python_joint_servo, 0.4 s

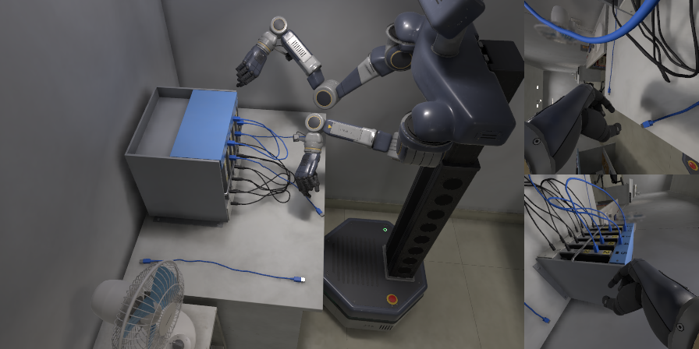R joints 9 49 22 77 41 -103 -117, 622 -252 314, 71 7 -70, -5 100 5, 9, tips 16 30 124, 16 64 125, 6 43 75, -10 41 66, -21 39 60. L joints -95 44 81 80 -92 -101 52, 328 84 114, -43 39 -81, -65 -76 -2, 13, tips 15 -27 124, 15 -66 125, 7 -44 74, -10 -40 66, -22 -39 60. Torso joints 631. Base. Camera 391 948 1234, 8 -63 -77, -99 -11 -2
right.servo_j([0.154, 0.847, 0.383, 1.352, 0.713, -1.790, -2.043])
right.gripper.move(0.009)
right.move_thumb(0.016, 0.030, 0.124)
right.move_index(0.016, 0.064, 0.125)
right.move_middle(0.006, 0.043, 0.075)
right.move_ring(-0.010, 0.041, 0.066)
right.move_little(-0.021, 0.039, 0.060)
left.servo_j([-1.655, 0.761, 1.415, 1.392, -1.609, -1.755, 0.902])
left.gripper.move(0.013)
left.move_thumb(0.015, -0.027, 0.124)
left.move_index(0.015, -0.066, 0.125)
left.move_middle(0.007, -0.044, 0.074)
left.move_ring(-0.010, -0.040, 0.066)
left.move_little(-0.022, -0.039, 0.060)
torso.move(0.631)
base.move(0.000, 0.000, 0.000)

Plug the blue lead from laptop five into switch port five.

right.servo_j([0.154, 0.847, 0.383, 1.353, 0.713, -1.791, -2.042])
right.move_index(0.015, 0.064, 0.125)
left.servo_j([-1.708, 0.694, 1.464, 1.248, -1.602, -1.714, 0.933])
left.gripper.move(0.004)
left.move_thumb(0.016, -0.032, 0.123)
left.move_index(0.016, -0.063, 0.125)
left.move_middle(0.006, -0.043, 0.074)
left.move_little(-0.021, -0.039, 0.060)
